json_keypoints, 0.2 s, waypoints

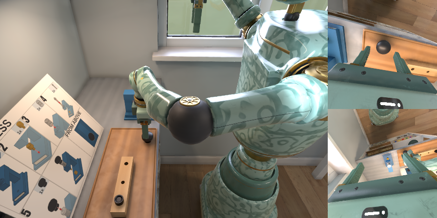R 341 -87 407, 0 0 -100, 0 100 0, 110. L 502 96 69, 0 1 -100, -8 100 1, 66. Base. Camera 397 641 589, 5 -79 -61, -100 -7 1
{"right": {"points": [340.9, -86.8, 527.1, 340.7, -151.8, 407.1, 340.7, -21.8, 407.1]}, "left": {"points": [502.0, 94.0, 188.5, 498.7, 138.5, 69.1, 505.4, 52.9, 67.9]}, "base": [0.0, 0.0, 0.000]}

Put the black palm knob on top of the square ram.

{"right": {"points": [340.8, -86.6, 527.7, 340.7, -151.6, 407.7, 340.6, -21.6, 407.7]}, "left": {"points": [501.2, 94.9, 178.5, 499.0, 138.5, 58.8, 505.2, 52.9, 58.3]}, "base": [0.0, 0.2, 0.000]}
